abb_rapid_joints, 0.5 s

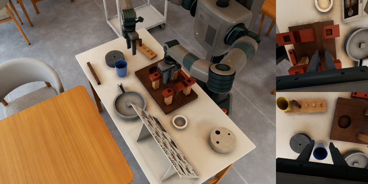R joints 107 46 -101 118 -79 86 70, 528 -219 177, 0 0 -100, 0 100 0, 58. L joints 111 29 -108 128 -82 73 6, 459 91 146, 4 0 -100, 100 1 4, 19. Torso joints 613. Base. Camera 1015 804 1258, -27 -53 -81, -87 49 -4
T_ROB_R: MoveAbsJ [107.2,45.8,-101.1,117.8,-79.2,85.7,70.4], vmax, fine, tool0;
T_ROB_R: g_MoveTo 57.7;
T_ROB_L: MoveAbsJ [110.9,28.6,-107.8,127.9,-82.5,73.3,6.1], vmax, fine, tool0;
T_ROB_L: g_MoveTo 19.5;
Set_torso [612.9];
Set_base [0.0,0.0,0.0];

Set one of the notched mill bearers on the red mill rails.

T_ROB_R: MoveAbsJ [107.3,45.8,-101.1,117.8,-79.2,85.7,70.4], vmax, fine, tool0;
T_ROB_L: MoveAbsJ [110.1,28.4,-108.1,126.3,-80.6,73.3,4.0], vmax, fine, tool0;
T_ROB_L: g_MoveTo 0.1;
Set_base [-0.1,0.1,0.0];
